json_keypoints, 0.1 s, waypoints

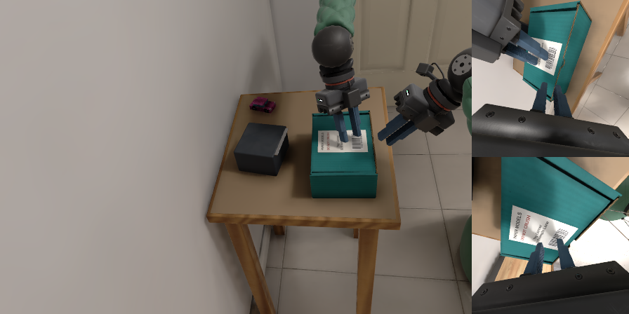R 697 -67 110, -5 37 -93, -95 -32 -7, 26. L 636 -4 135, 64 -20 -74, -71 22 -67, 14. Camera 934 581 755, 4 -72 -69, -97 14 -20
{"right": {"points": [703.6, -112.0, 221.3, 719.0, -60.0, 111.8, 675.2, -74.7, 108.4]}, "left": {"points": [559.9, 19.3, 224.5, 624.2, -0.5, 123.7, 648.5, -8.1, 146.5]}}

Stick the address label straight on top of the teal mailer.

{"right": {"points": [705.4, -111.9, 226.6, 719.3, -60.4, 116.6, 675.4, -75.1, 113.9]}, "left": {"points": [559.4, 19.7, 225.2, 623.6, -0.8, 124.4, 647.8, -8.7, 147.2]}}
